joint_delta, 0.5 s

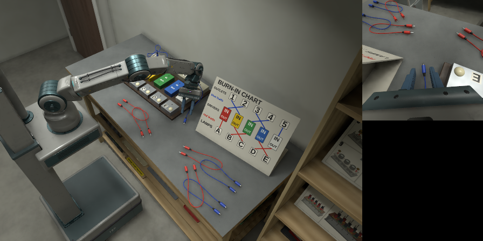R joints 32 72 29 57 -56 95 -29, 570 -296 53, -57 -35 -74, -52 85 0, 34. Torso joints 539. Base. Camera -138 -1042 1164, 44 49 -75, 74 -67 -1

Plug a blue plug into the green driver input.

R508507489530493471514490 B500500500
